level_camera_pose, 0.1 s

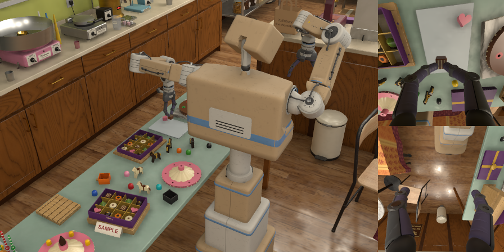R 526 872 1787, 0 100 0, -86 0 52, 126, tips 0 -74 146, 0 74 147. L -138 1183 2005, 0 100 1, 57 -1 82, 9, tips 0 12 146, 0 -13 146. Base. Camera 1298, -1 54 84, 100 3 0
R631718697500600500414500552126t500500500i500500500 L466796751500600501557499582009t500500500i500500500 B500500500

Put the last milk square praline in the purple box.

R631718697500600500415500552126 L457795737500600500555500584000t500495498i500507498
